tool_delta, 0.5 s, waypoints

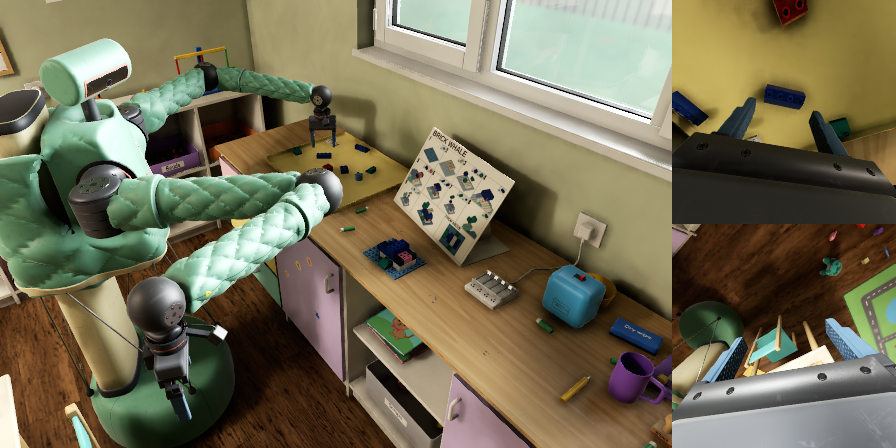R -302 753 555, 0 100 0, 24 0 -97, 110. L -82 927 1881, 0 100 0, -100 0 3, 75. Camera 1712, -2 58 81, 100 3 0

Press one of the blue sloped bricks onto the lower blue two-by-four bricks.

R500500500 L501500541500500501500
